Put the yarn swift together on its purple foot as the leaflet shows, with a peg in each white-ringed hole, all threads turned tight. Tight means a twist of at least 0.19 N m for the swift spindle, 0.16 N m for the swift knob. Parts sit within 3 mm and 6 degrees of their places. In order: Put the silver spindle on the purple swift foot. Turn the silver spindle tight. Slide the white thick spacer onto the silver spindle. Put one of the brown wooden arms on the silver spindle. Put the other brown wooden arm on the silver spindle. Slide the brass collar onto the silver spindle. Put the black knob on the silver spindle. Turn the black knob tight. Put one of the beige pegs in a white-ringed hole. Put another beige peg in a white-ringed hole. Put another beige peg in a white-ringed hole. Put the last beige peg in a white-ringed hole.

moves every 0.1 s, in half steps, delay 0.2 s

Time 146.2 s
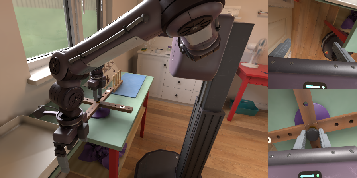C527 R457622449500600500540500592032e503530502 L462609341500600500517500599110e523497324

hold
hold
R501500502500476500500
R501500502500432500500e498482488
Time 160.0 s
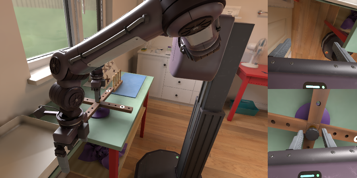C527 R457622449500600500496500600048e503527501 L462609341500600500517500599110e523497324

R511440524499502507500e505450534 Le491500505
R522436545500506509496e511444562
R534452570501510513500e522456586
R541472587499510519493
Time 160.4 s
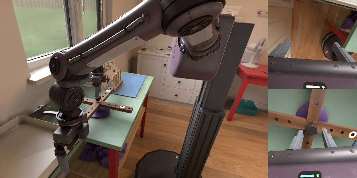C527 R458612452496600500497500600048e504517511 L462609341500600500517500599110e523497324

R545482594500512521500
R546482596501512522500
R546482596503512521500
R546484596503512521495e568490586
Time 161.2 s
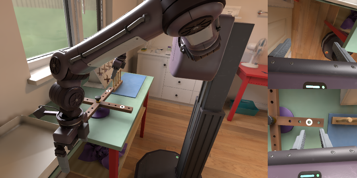C527 R475602490467594504514500599036e527511550 L462609341500600500517500599110e523498324

R520514582504510516500
R505530568502508512500e560522531
R495536544502506508500
R487530518502502504500
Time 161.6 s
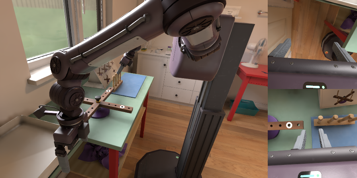C527 R482603512454588511524500597032e551517566 L462609341500600500517500599110e523498324

R493518504
hold
hold
hold
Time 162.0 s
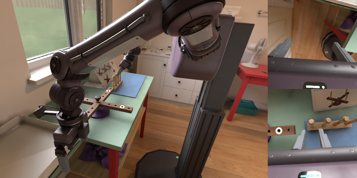C527 R480609516452587513525500597032e551518566 L462609341500600500517500599110e523498324

R493512504
R482528505
R476542506
R473548508
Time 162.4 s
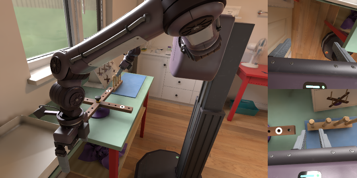C527 R479611516451586513525500597032e549520566 L462609341500600500517500599110e523498324

R477546508
R481540506e474510487
R483534507
R484528504
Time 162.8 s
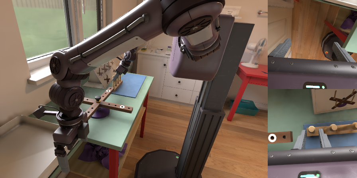C527 R473620518452587513525500597032e546523564 L462609341500600500517500599110e523498324

R487526505
R489522504
R495512503
hold
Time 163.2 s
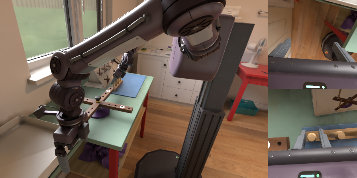C527 R469628519452587513525500597032e541525561 L462609341500600500517500599110e523498324

hold
R503498501500500500468
hold
hold
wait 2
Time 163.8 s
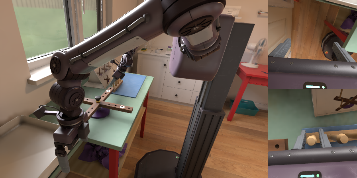C527 R468629519452587513525500597032e541526561 L462609341500600500517500599110e523498324

hold
hold
hold
R503482501
R499464498
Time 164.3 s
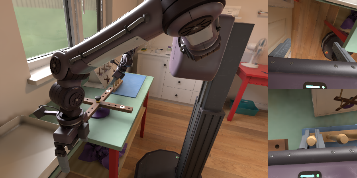C527 R468629519452587513525500597013e541526561 L462609341500600500517500599110e523498324

R490450485500498500500
R475444468500494500500e475478484
R459454450500490500500e450476471
R444466435500486500500
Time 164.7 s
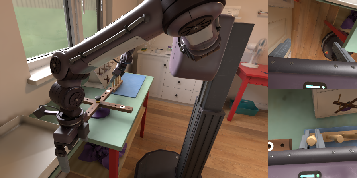C527 R467622517451586512524500597013e541523562 L462609341500600500517500599110e523498324

R440472428500486500500
R439474426500486500500
R440474428500484500500e440492444
R442472427500484500500e445492441
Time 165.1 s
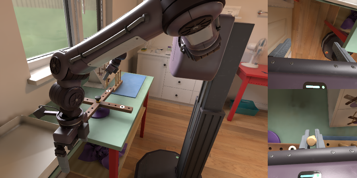C527 R455614504451587508515500599013e530520554 L462609341500600500517500599110e522498324

R442472427499486503500e449496441
R442474427499486503500e455494438
R440472428498486501500e453494432
R441474430500486500500
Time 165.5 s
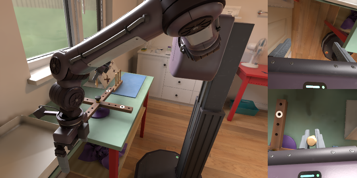C527 R441608487450587502504500600013e518518541 L462609341500600500517500599110e523497324

R445476432500486500500
R445480434500486500500
R450488438499486503500
R456496444499488503500e478506430
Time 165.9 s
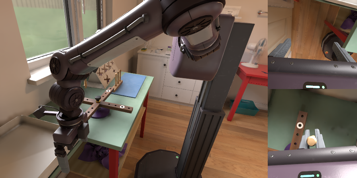C527 R426603469451587496491500600013e507518522 L462609341500600500517500599110e523497324

R472508465
R487516484500496500500
R499514498500498500500
hold
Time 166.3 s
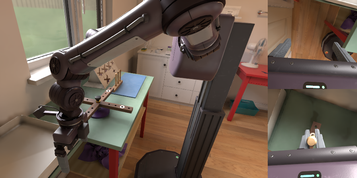C527 R418603458451587493485500599013e504519513 L462609341500600500517500599110e523497324

R504498503
hold
R503500501
R501514502
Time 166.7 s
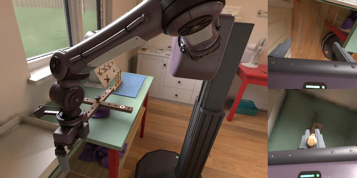C527 R417605458451587492484500599013e504520512 L462609341500600500517500599110e523497324

R501528502
R503532501
R503528501
R503524501
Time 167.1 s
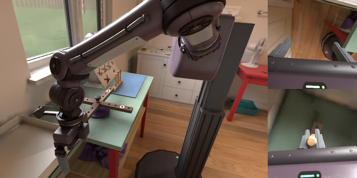C527 R417608458451587492484500599013e504522511 L462609341500600500517500599110e523497324

R504522503
R504520503
R504518503
R504512503
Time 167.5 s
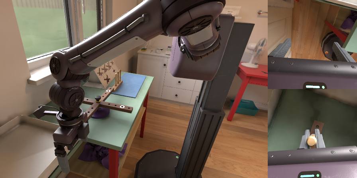C527 R416615458451587492484500599013e504527509 L462609341500600500517500599110e523497324

hold
hold
hold
R503496501498500501519
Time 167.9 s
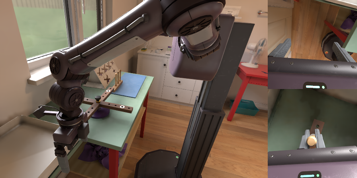C527 R417617458451587492484500599013e504528509 L462609341500600500517500599110e523497324

hold
R504498503500500500500
hold
hold
hold
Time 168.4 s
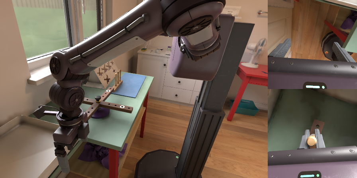C527 R417617458451587492484500599017e504528509 L462609341500600500517500599110e523497324

hold
hold
R511482503
R522464506e501476515
R535446510e506464531
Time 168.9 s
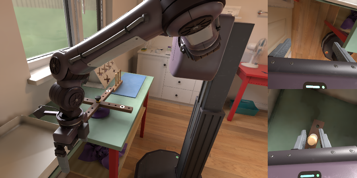C527 R417617458451587492484500599032e504528509 L462609341500600500517500599110e523497324

R546436513e511458540
R554434523500504500500
R560438531500506500500
R567450543500506500500
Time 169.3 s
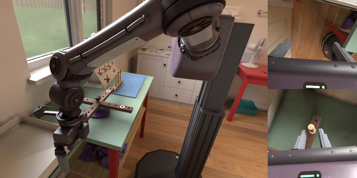C527 R425605460450586492484500599032e506520518 L462609341500600500517500599110e523498324

R570464557500508500500
R572482568499512498500e536484562
R573492574499514498500e541490562
R575500578500514500500e549494564
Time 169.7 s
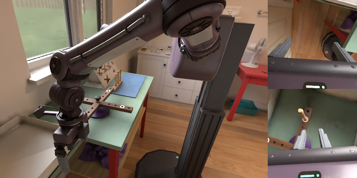C527 R441595473450586496491500600032e515512536 L462609341500600500517500599110e523498324

R574506580502514499500
R573506579501514497500
R573504579499514498500
R571504580500514500500
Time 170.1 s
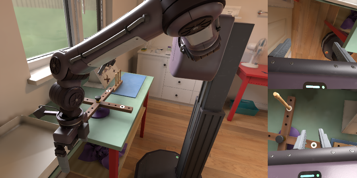C527 R455595488450586501501500600032e524511547 L462609341500600500517500599110e523498324

R571506580500514500500e573504549
R570506578500514500500
R569508576500514500500
R565514576500514500500
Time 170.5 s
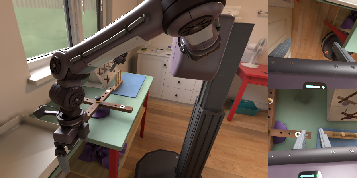C527 R473596507450586506513500599032e546514563 L462609341500600500517500599110e523498324

R556520572502514499500
R539532563502512499500
R520544553500508500500
R502542533
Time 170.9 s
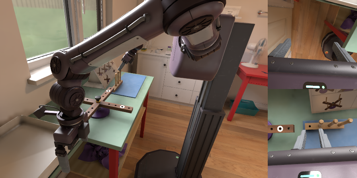C527 R484601523451586512523500597032e565519570 L462609341500600500517500599110e522498324

R492532514500502500500
R493516504
hold
hold
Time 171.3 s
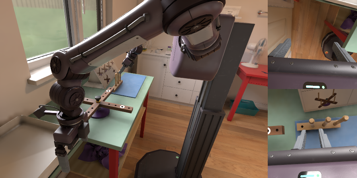C527 R483609528451587513525500597032e567522570 L462609341500600500517500599110e522498324

hold
hold
hold
R499500498
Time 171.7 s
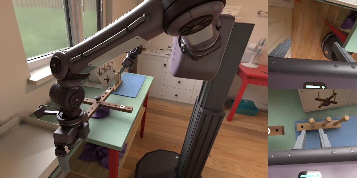C527 R484609528451586513525500597032e567522570 L462609341500600500517500599110e522498324

hold
R500498500
hold
hold
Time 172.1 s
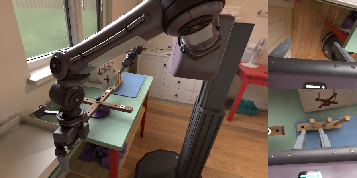C527 R483609527451586513525500597032e566522570 L462609341500600500517500599110e522498324

hold
R495514503
R485530506e473498497
R477542508
R471548509
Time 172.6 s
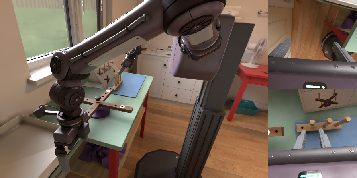C527 R481612528451586513525500597032e564521570 L462609341500600500517500599110e522497324

R477546508
R482538508
R483534507
R484530504
